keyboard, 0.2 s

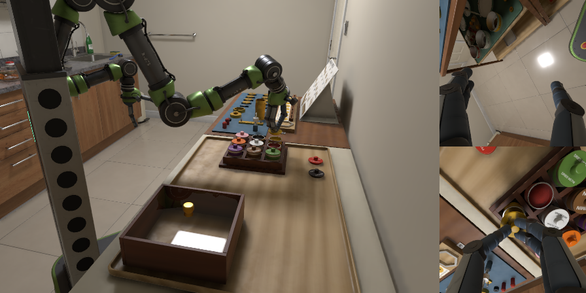R 217 398 1113, 0 100 0, -75 0 -66, 3, tips 0 -10 145, 12 11 147, -12 9 146. L -351 454 1437, 47 82 32, -68 57 -46, 126, tips 0 75 145, 12 -74 147, -12 -74 147. Base. Camera 510, 0 40 92, 100 -1 0

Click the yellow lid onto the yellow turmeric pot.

R> d1 f12 s1 x3
